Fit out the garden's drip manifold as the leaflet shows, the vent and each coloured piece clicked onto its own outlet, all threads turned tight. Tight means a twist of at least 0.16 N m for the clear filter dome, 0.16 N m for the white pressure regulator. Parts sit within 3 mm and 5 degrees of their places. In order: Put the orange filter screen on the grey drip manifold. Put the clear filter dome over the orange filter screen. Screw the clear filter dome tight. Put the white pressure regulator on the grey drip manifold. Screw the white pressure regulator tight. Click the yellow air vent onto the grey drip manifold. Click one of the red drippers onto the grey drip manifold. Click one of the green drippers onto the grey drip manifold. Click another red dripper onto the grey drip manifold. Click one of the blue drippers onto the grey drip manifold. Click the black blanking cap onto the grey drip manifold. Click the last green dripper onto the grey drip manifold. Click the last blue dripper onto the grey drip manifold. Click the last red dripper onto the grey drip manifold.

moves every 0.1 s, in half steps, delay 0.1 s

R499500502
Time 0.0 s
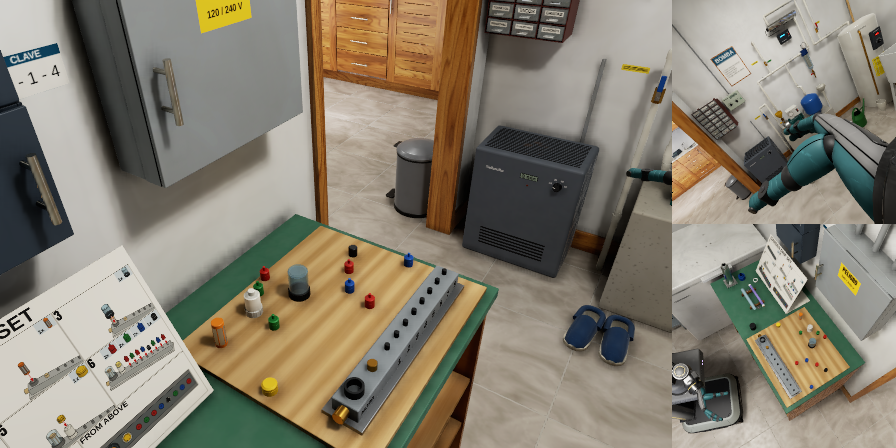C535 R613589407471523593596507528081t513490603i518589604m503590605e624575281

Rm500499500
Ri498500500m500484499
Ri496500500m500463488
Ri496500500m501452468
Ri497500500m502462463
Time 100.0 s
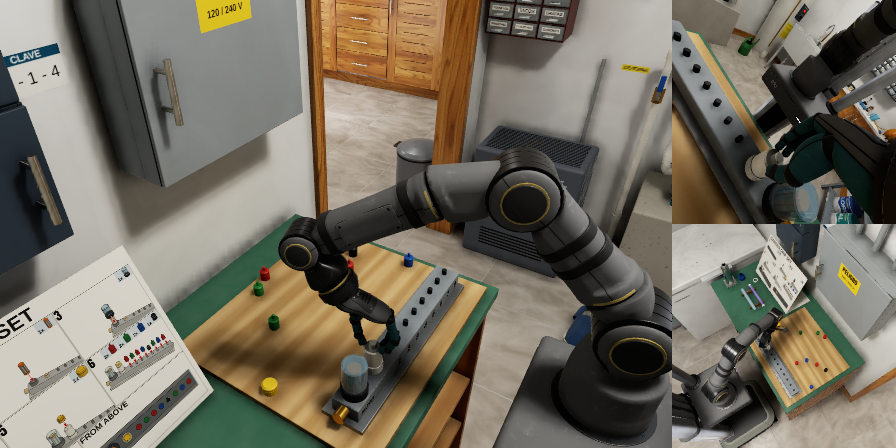C535 R514662398500600500595500469022t512522604i518556605m503557605e559585390

Ri500494500m500499500
Rt500505500i500493499m500501499
Rt500505500i500498499
Rt500501500i500496499m500499500
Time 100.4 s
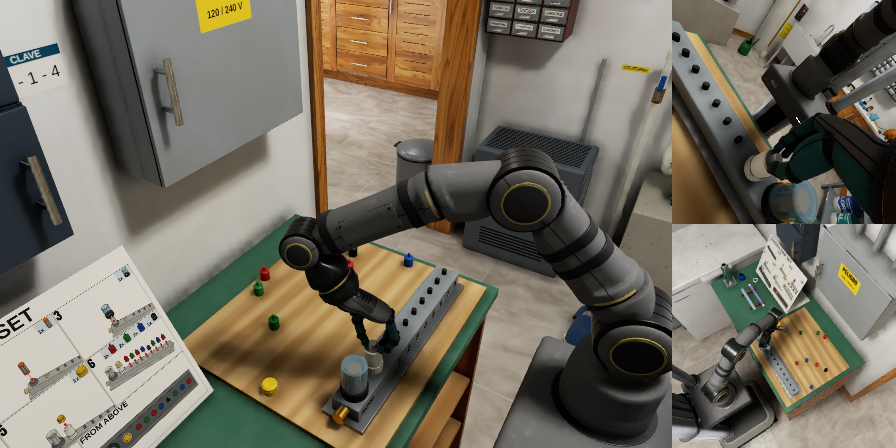C535 R514661398500600500595500469015t512527605i518553606m503555605e559585390

Rt501507498i500492498m500496500
hold
R499502502500514500500m500497499
R499502502500536500500
R501504503500566500500
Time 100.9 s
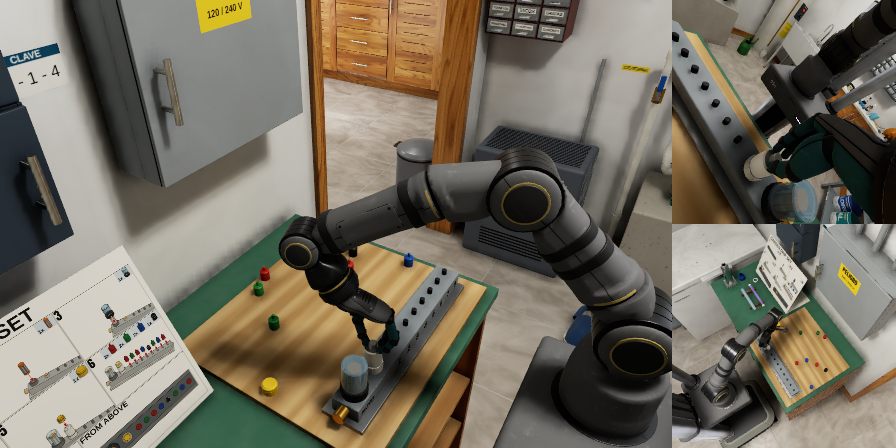C535 R514661398500600500594500467013t513528605i519552606m503554605e559585390

R501504503500594500500
R502504501500614500500
R500504500500622500500
R500504500500624500500
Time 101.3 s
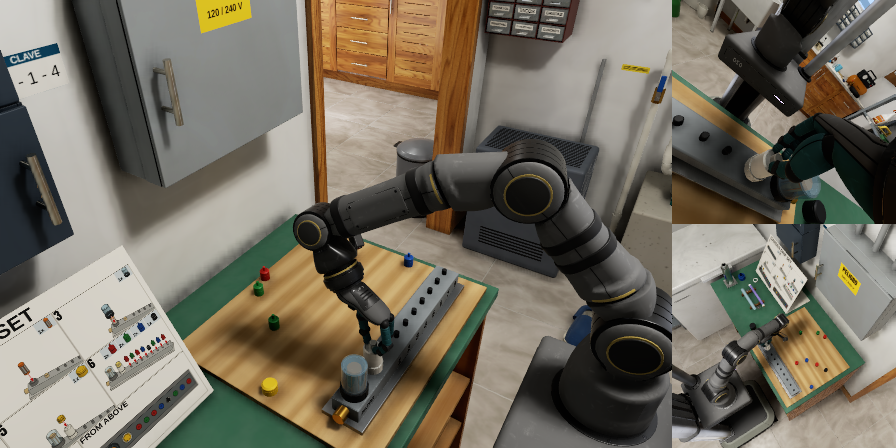C535 R514661398500600500565500424012t511528605i519551606m503552604e562583393

R500504500499624502500
R499504502499624502500
R499504502500624500500
R499504502498624499500
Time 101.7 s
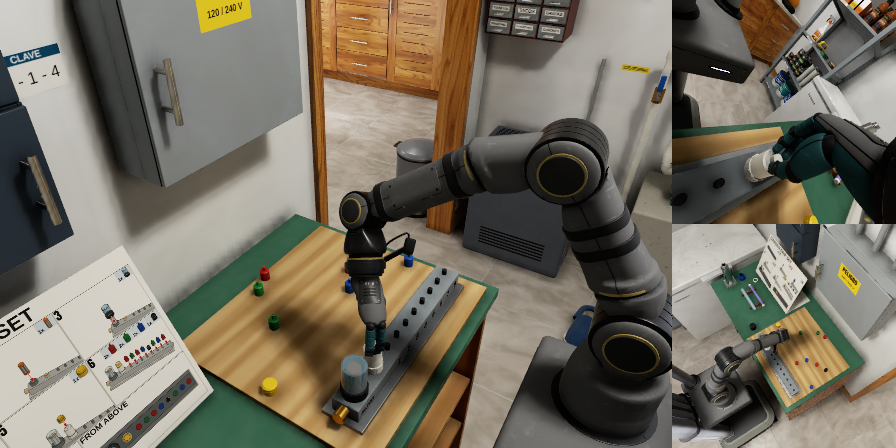C535 R514661397500600500491500400012t511527605i519551606m503552604e573576392

R499504502500624500500
R499504502500624500500
R500504500500624500500
R499504502500614500500
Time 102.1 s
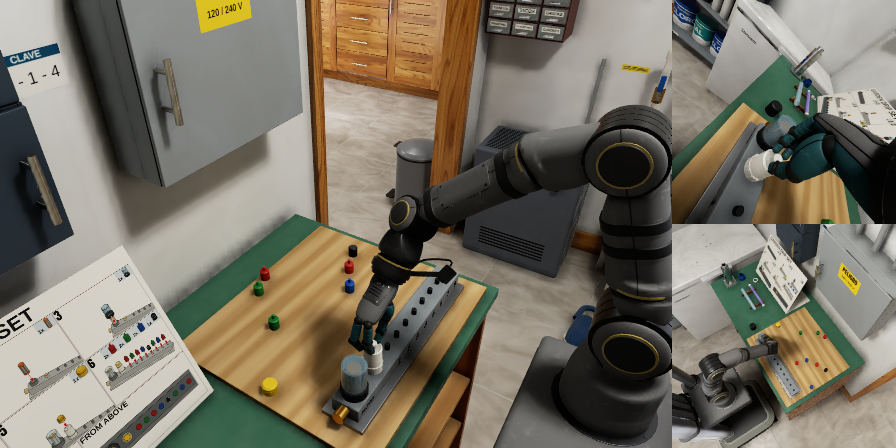C535 R514661397500600500423500436012t511527605i519551606m503552604e587569384

R501504503500594500500
R501504503500578500500
R501504503500570500500
R501504503500564500500
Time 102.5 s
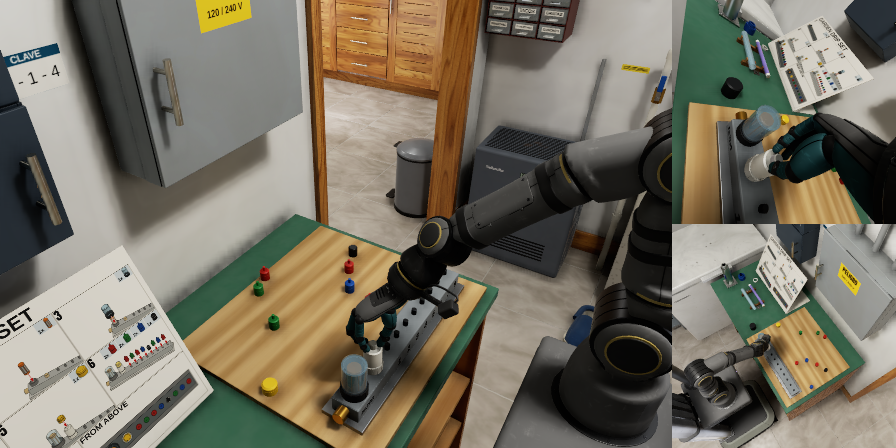C535 R514662397500600500400500495011t511528605i519551606m503552604e597567377

R499502502500558500500
R500502500500552500500
R499502502500550500500
R499502502500554500500
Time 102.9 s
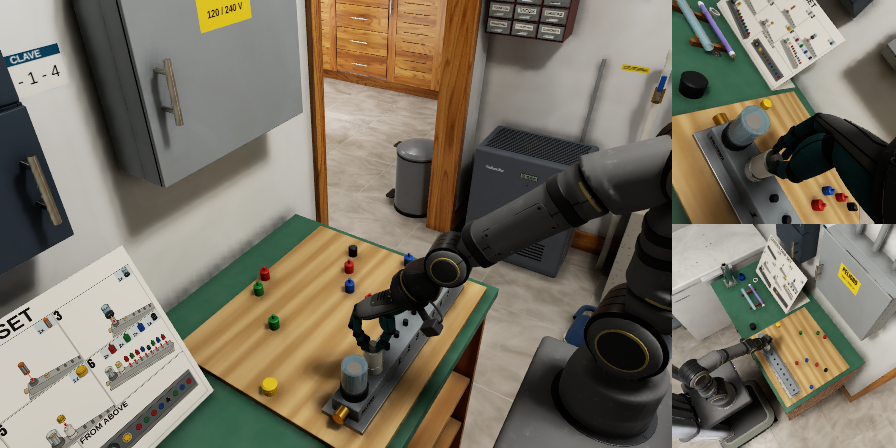C535 R514662397500600500406500533011t511528604i519551606m503552604e599567372

R499500502500572500500e473518405
R499500502500590500500
R499502502500606500500t502508498i499493498m500498500
R497504503500616500500t502509497i499494498
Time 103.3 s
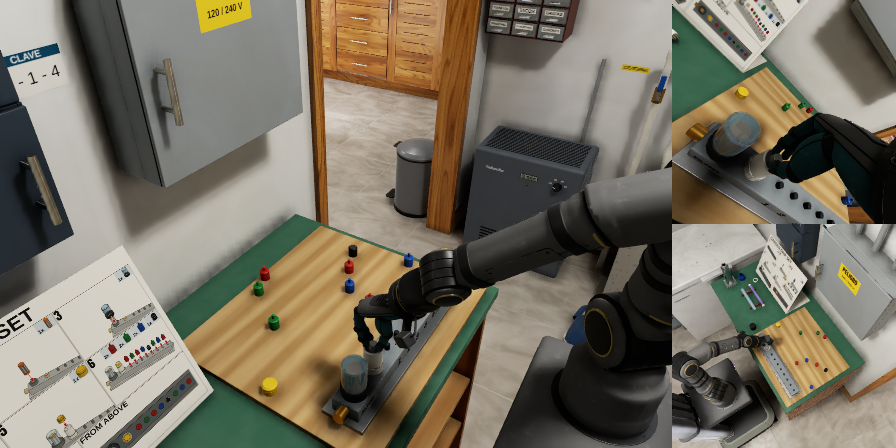C535 R514661397500600500428500570009t511528604i518548606m503552604e594570356

R499504504500620500500t503510497i499494498m500498500
R499504504500622500500t504511497i499493498m500498500
R501504503498622499500t505512496m500498499
R501504503497622501500t505513496i499493497
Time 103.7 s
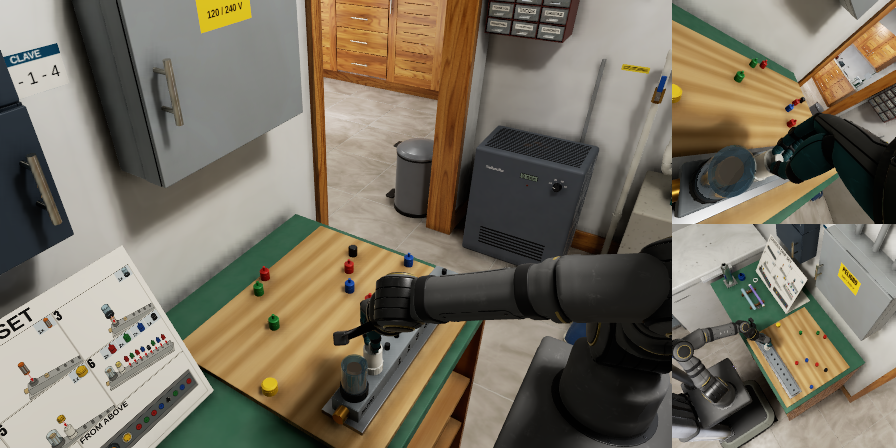C535 R513662398500600501497499600007t509529604i518547605m503550605e580583338

R501504503497622501500t506514495i499492497m500498499
R501504503500622500500t506515495i499491496m500497499
R501504503498622499500e412552545
R501504503498622499500
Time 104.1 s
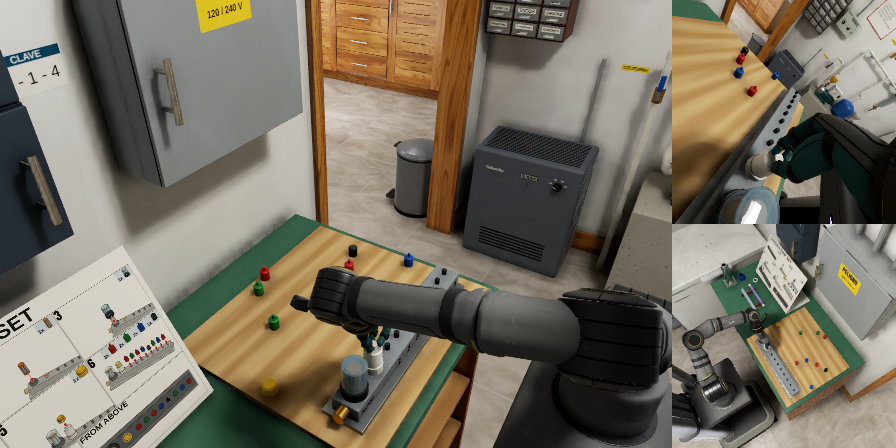C535 R513662398500600501569500572006t509530604i519547605m503549604e563596337

R503504503497622501500t507515495i498490496
R502504501499622502500
R502504501499622502500e459518561
R502504501500620500500
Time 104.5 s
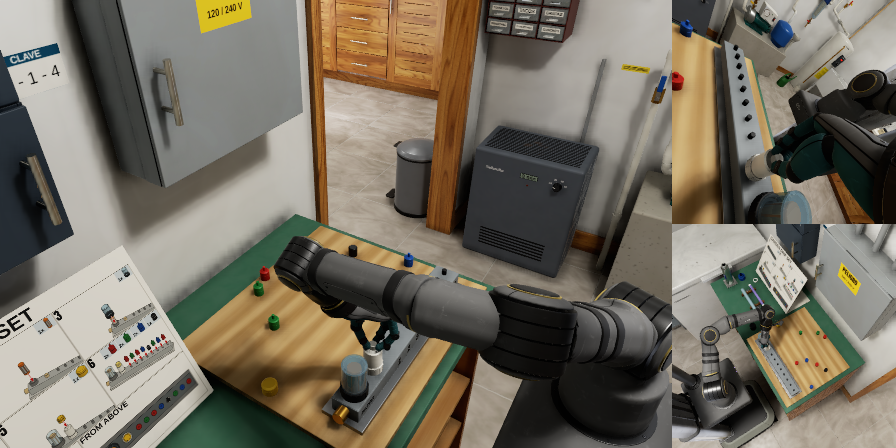C535 R514662398500600501600500501005t509530604i519546605m503549604e549603348

R502504501497606501500
R500504500497584501500
R500504500499552502500
R500504500500524500500t508516494
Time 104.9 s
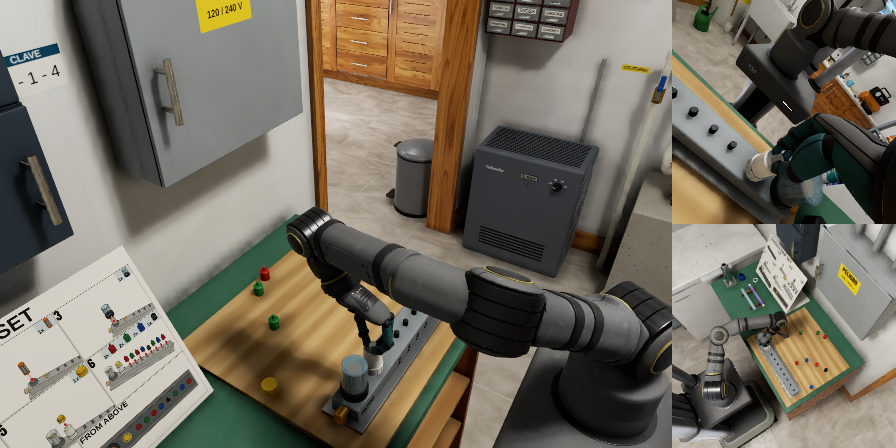C535 R514662398500600500578500437005t509530604i519546605m503549604e545604357

hold
R500504500499500502500
hold
Rt508514495i499491496
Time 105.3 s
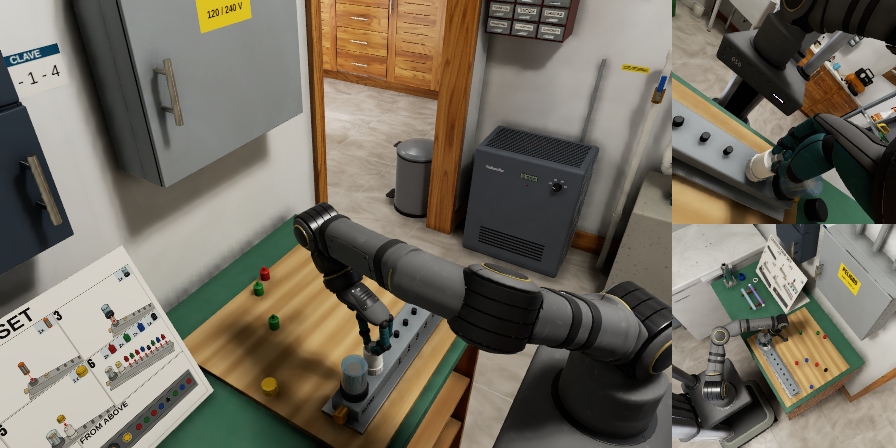C535 R514662398501600500570499429005t509530604i518546605m503549604e545604358

Rt504507499i499496499m500499500
Rt500499500i500501500m500501500
hold
R498504499t500498500i500502500m500502500
Rt501498500i500503500m500503500
Rt501497500i500506501m500505500
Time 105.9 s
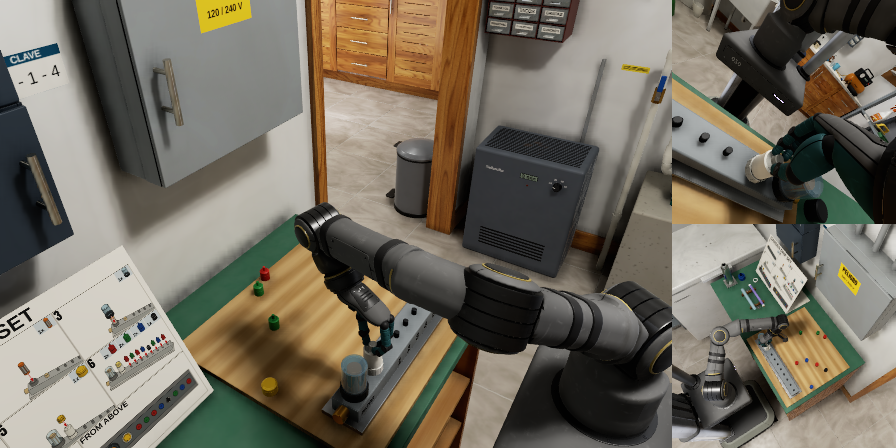C535 R515662398501600500570499429009t508527604i518546604m503550604e545604358

Rt503490500i500516501m500510501
Rt505484500i501524501m500517501
Rt505485500i500526500m501517501
Rt502493500i499519499m501510500
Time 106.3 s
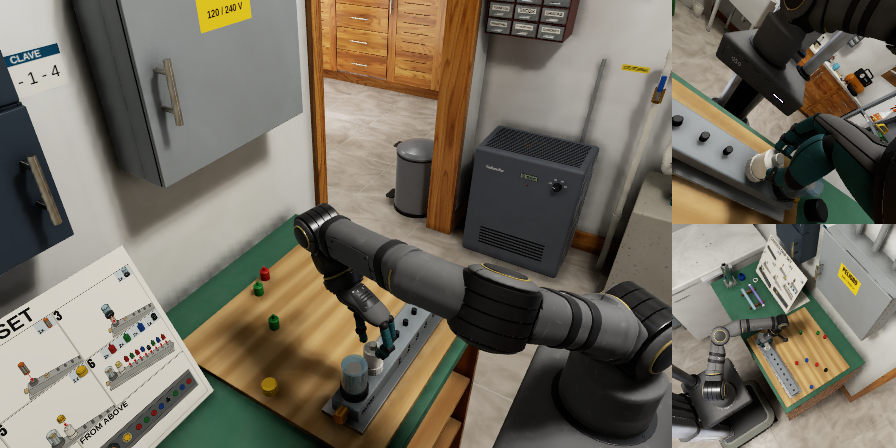C535 R514663398501600500570499429033t511516604i519562605m503562605e545604358

Rt500499500i499501500m501500500
Rt500502500i499494501m500497500
hold
hold
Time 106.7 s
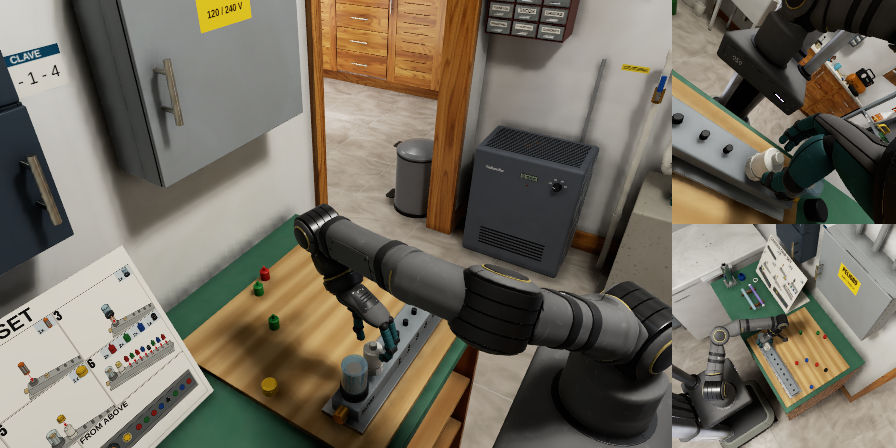C535 R514663398500600500571500429042t513513604i518568605m504566605e545604357

R501494503500482500500m500499500
R499490502500458500500
R499484502500426500500
R499482502500400500500e519488467
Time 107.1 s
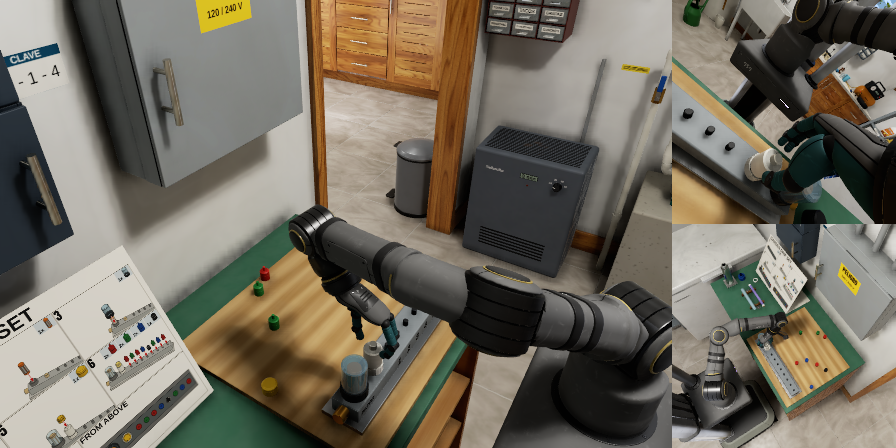C535 R514661398500600500582500442040t513513604i517565605m504565605e545604357

R499484502500384500500e531482454
R497490501500378500500e541476445
R497496501500376500500
R497498501502376501500
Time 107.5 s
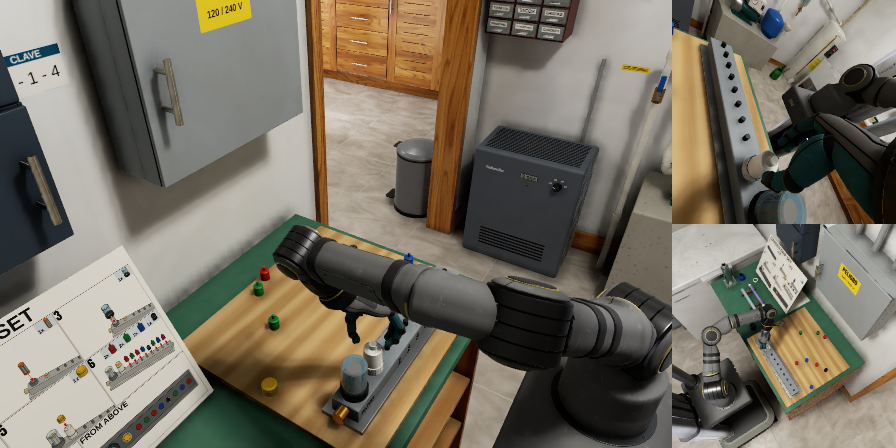C535 R513659398500600499599500512039t513513604i517565605m504565605e550602349

R500498500502376501500
R500498500502376501500e587450453
R500500500502376501500
R499500502502376501500
